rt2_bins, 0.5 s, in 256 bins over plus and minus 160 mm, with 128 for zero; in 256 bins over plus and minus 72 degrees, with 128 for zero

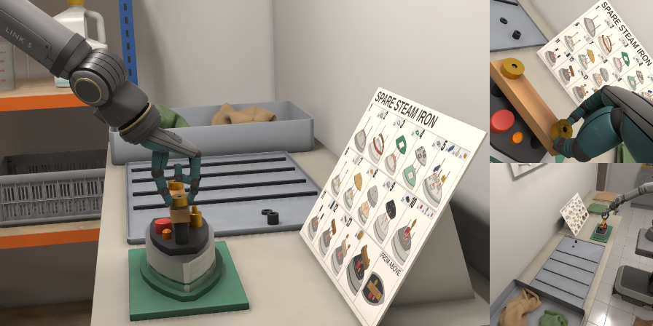R 509 -58 150, 0 0 -100, 99 15 0, 10, tips 12 23 104, 13 54 105, 6 38 53. Base. Camera 453 -1154 467, 14 96 -24, 99 -15 -4

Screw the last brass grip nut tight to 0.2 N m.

0 128 128 128 128 128 93 255 128 128 128 128 128 128 128 128 128 128 128 128
